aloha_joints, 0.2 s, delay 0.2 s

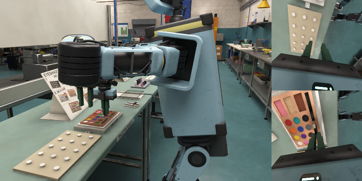R joints 100 4 -104 95 -93 77 1, 373 50 80, 0 -1 -100, -100 -1 0, 6. L joints 109 65 -93 130 95 -91 -25, 343 277 201, 0 0 -100, -100 0 0, 30. Torso joints 500. Base. Camera -92 965 467, 30 -92 -26, -95 -31 0
[1.903, 1.140, -1.621, 2.272, 1.650, -1.584, -0.438, 0.28, 1.741, 0.074, -1.814, 1.665, -1.631, 1.338, 0.026, 0.06, 0.500, 0.000, 0.000, 0.000]

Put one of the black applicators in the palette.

[1.902, 1.142, -1.621, 2.272, 1.650, -1.583, -0.440, 0.28, 1.704, 0.024, -1.834, 1.599, -1.654, 1.319, 0.013, 0.06, 0.500, 0.000, 0.000, 0.001]
